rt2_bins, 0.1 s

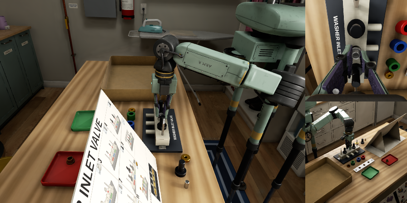R 574 231 964, 0 0 -100, 100 0 0, 16. Base. Camera 638 844 1383, -4 -85 -52, -100 2 4

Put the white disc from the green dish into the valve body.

0 128 128 126 128 128 128 236 128 128 128
